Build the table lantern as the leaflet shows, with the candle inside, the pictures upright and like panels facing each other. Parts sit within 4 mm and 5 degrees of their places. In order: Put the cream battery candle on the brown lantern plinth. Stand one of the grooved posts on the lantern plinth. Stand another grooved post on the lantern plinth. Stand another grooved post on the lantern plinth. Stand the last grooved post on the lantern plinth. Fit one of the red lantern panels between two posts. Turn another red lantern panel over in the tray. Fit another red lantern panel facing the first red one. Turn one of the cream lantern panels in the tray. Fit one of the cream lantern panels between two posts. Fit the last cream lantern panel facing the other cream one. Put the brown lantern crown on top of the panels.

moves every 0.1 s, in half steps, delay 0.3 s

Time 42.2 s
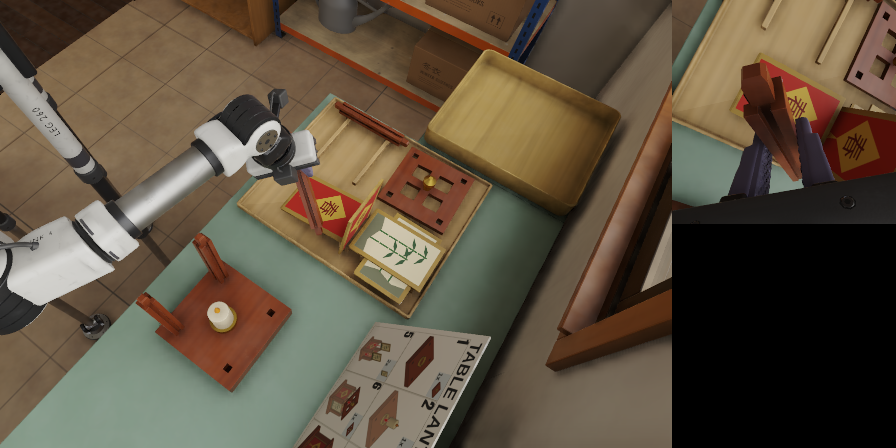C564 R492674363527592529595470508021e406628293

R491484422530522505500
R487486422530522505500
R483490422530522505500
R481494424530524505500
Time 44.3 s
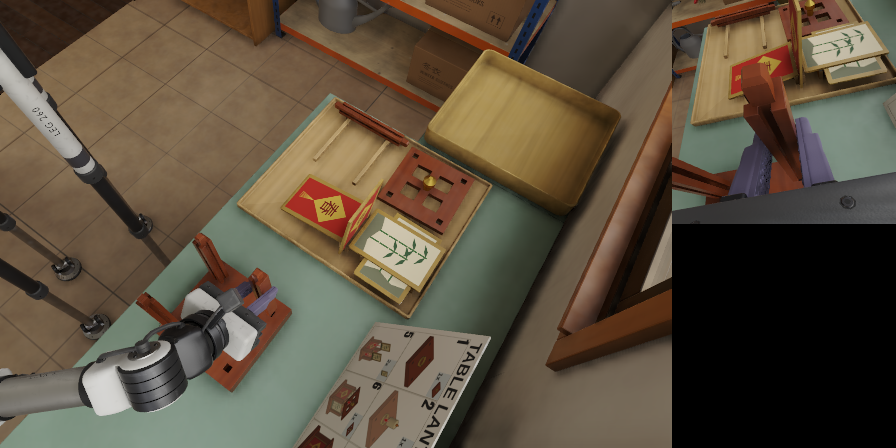C564 R480675309547558567582500443021e364661269

R500522500
R500520500
R500516500
R500510500
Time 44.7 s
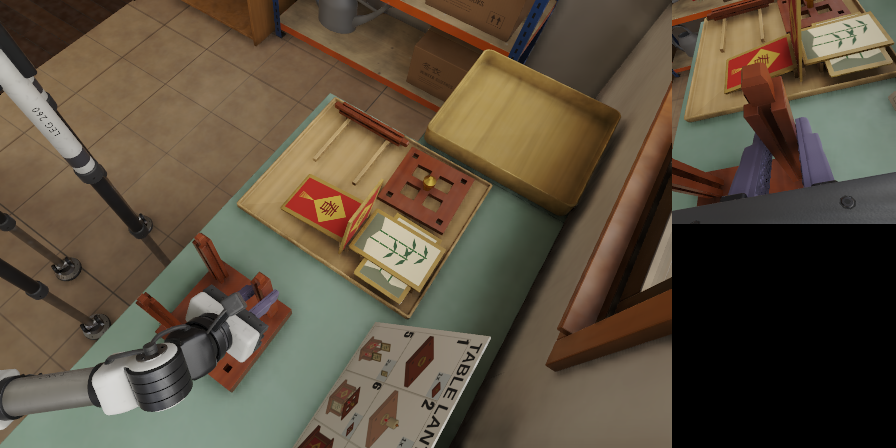C564 R480681310547558567582500443021e363664270

hold
hold
R500504500500500500511
hold
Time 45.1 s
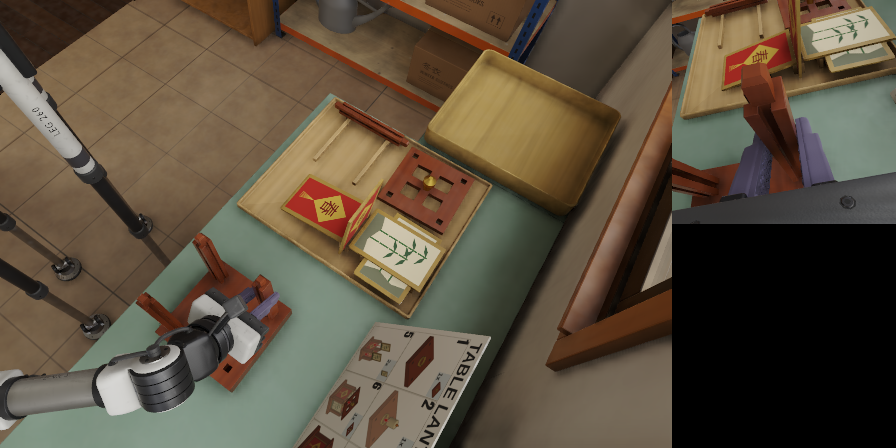C564 R480683310547558567582499443021e363666270

hold
hold
hold
hold
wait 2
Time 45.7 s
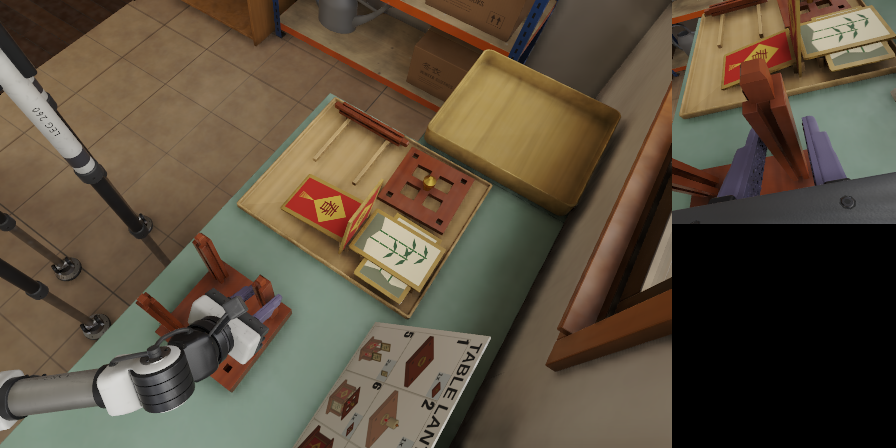C564 R480684310547558567582500443032e363666270

hold
hold
hold
R488484480500500500503
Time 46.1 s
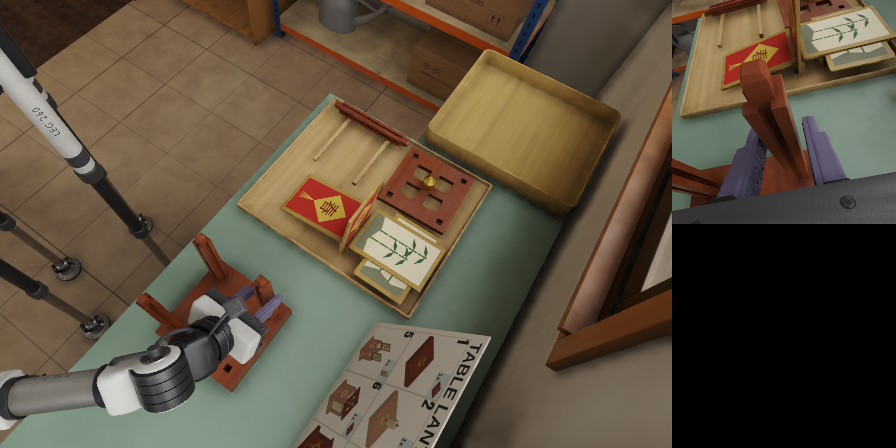C564 R480684310547558567582500443032e363666270

R475468462
R467458453
R469460461498498500500
R472454476492494498500
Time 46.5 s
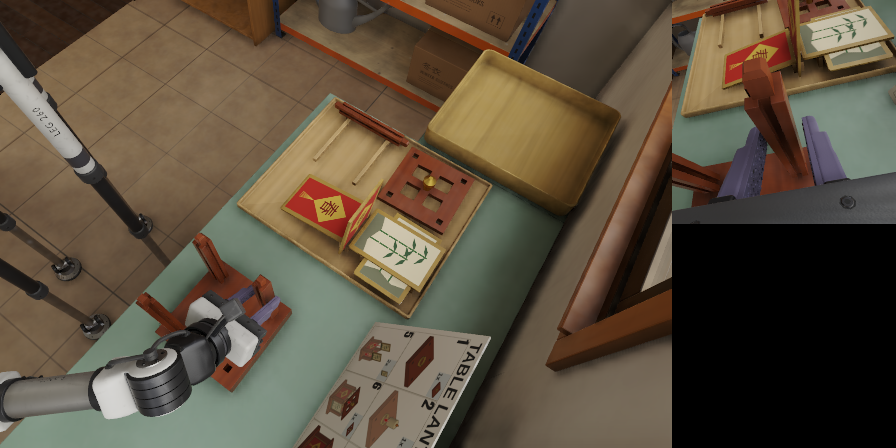C564 R478681307547558567582499443032e362666270

R474446492484490496500
R476436512476488494500
R478430526470484493500
R483434538466482493500
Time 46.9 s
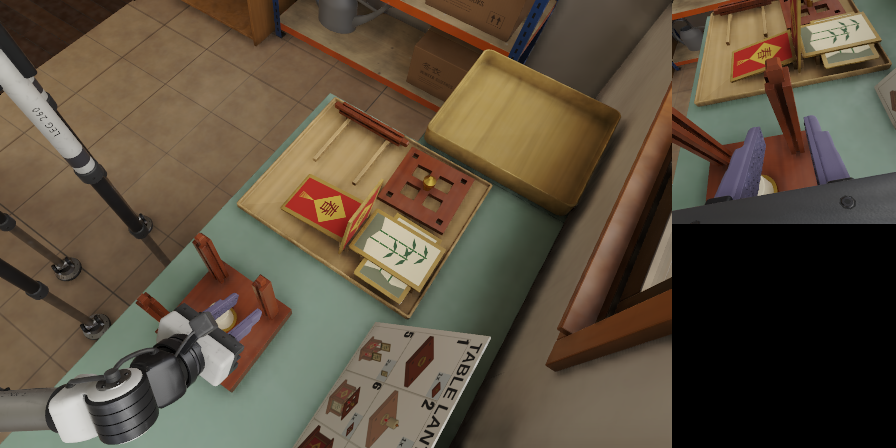C564 R472672301546560566583496445035e357661268

R489442546466482493500
R497458556466482493500
R505474564466480493500
R515490574468480493500
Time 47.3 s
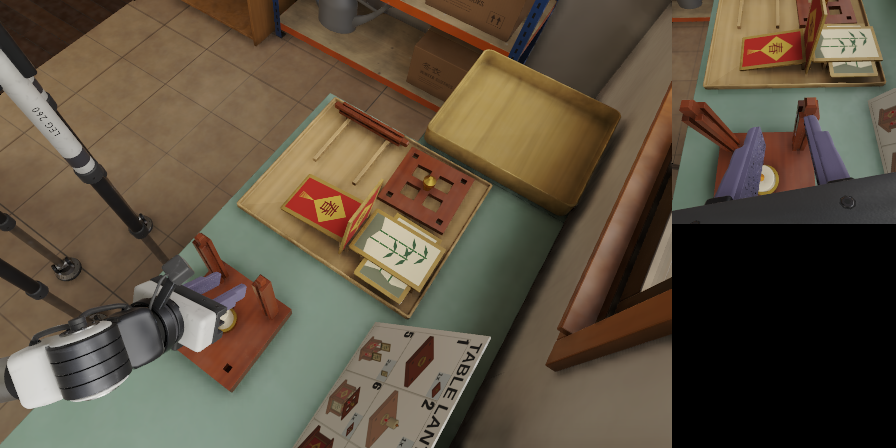C564 R468658306542571556588481457035e357648267

R521500582468480493500
R524512590468480493500
R528522595468480493500
R530528597468482495500
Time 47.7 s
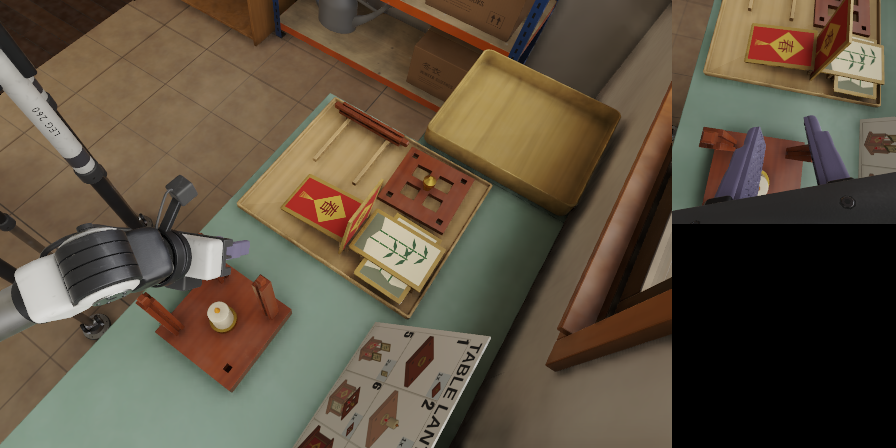C564 R470653321539581544592469476035e363636269

R532530597466482495500
R532532597466480493500
R530534597468480493500
R530536595468482495500
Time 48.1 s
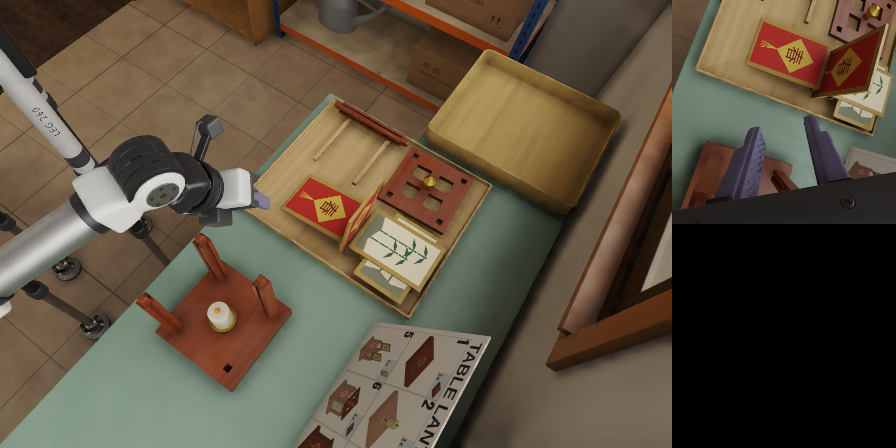C564 R476658340537588529593462497035e377627275

R530538595468482495500e587480572
R530538595468482493500e591502576
R530540595470482493500
R530540595470482495500
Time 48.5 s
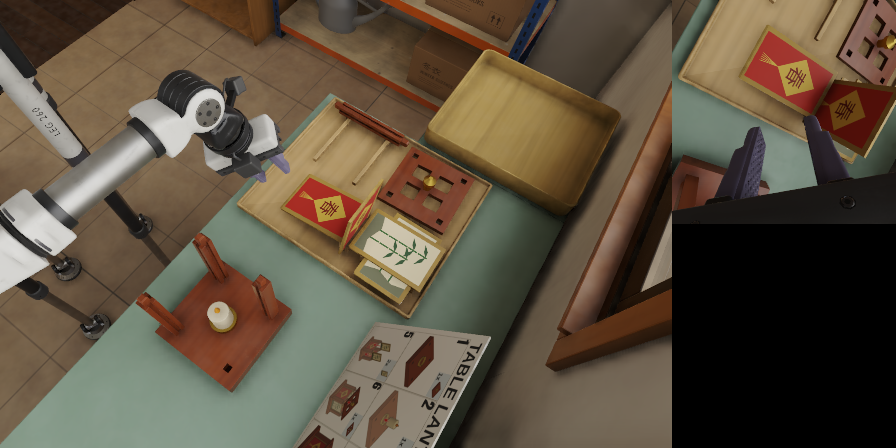C564 R482665360537592512590461520035e394618287

R530540593468482495500
R530538595468480493500
R528538595468480493500
R528538595468482493500
